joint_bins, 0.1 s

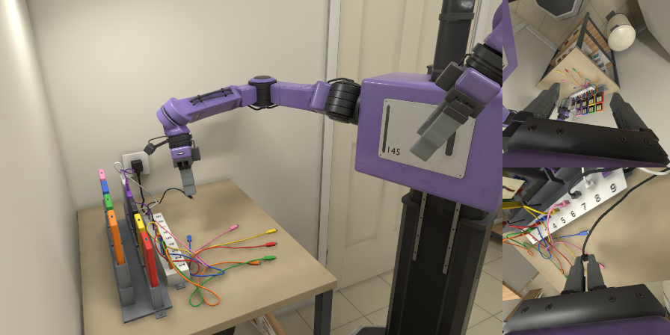R joints 114 89 63 95 -43 -100 -109, 452 -467 914, 5 28 -96, -56 -79 -26, 11. L joints 152 61 68 129 -21 -81 18, 348 98 1158, 17 -48 -86, 94 34 0, 94. Torso joints 712. Base. Camera 926 332 1343, -61 -70 -37, -74 67 -3

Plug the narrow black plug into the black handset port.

130 125 130 132 112 140 125 0 128 128 128 128 128 128 128 255 128 128 128 128
